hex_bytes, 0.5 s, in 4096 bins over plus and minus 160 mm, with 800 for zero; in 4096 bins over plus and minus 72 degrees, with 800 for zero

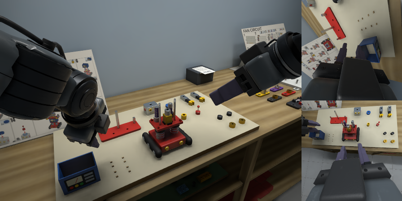R 148 177 348, -44 71 55, 78 0 63, 38. L -156 299 374, -9 86 50, -25 47 -85, 31. Base. Camera 430, -2 47 88, 100 4 0

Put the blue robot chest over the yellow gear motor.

8008008008008008009866B5A1482058482B4DD250800800800
